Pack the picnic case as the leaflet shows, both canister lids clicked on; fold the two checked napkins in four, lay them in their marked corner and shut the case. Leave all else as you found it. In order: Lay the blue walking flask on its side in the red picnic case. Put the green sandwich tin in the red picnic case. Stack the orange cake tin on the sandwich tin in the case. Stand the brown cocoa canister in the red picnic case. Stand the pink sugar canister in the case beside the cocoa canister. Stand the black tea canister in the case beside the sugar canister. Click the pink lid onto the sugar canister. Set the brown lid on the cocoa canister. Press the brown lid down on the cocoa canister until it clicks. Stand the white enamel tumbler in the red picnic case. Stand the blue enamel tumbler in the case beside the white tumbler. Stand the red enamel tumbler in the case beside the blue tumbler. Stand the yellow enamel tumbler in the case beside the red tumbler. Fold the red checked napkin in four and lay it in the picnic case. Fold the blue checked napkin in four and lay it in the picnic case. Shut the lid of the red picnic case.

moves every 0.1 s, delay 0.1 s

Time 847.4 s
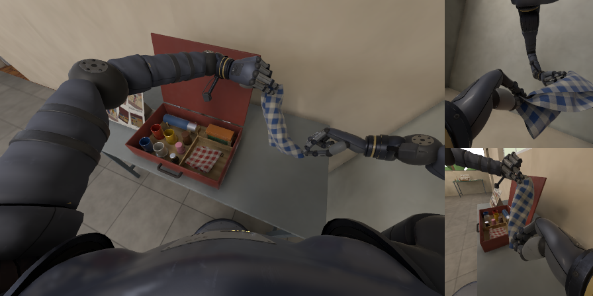C558 R570605310435575487458479588025t515527625i526567628m507568627r490542560l478541554e638547227 L537574348592540496478559578000t513459625i524453625m507447626r490457556l478458551e437549316 E497558

R508499502499499500500t500485499i497516498m500514499r500499504l501499503 L498499496507500502500
R509498506498498500500m500506499 L498499496508500502500
R509497507497497500500i499502499m500503499r500500501l500500501 L498500495508500502500
R509495508497497501500l500500501 L497499495508499503500
R509494509497497501500 L497499494509499503500
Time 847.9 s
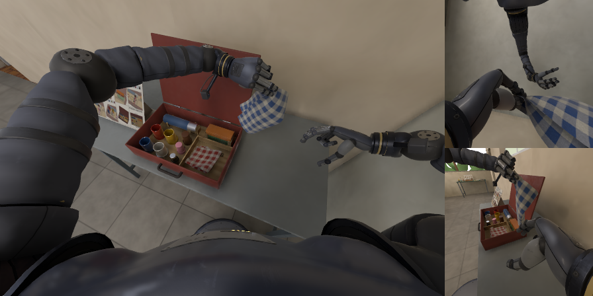C558 R574604312435574482455482587071t515504625i523590625m506590625r490541566l479539559e638548230 L536574346590543502476547585000t513459625i524453625m507447626r490457556l478458551e433543316 E497558

R509494511497497500500 L497498494509500503500
R509494512497497500500 L497499494509500503500e494485497
R508494512497496501500 L497499494509500503500e493484496
R508493513497496501500 L497500494509500503500e493486496
R507493514496496500500 L497500493509500503500e492488496
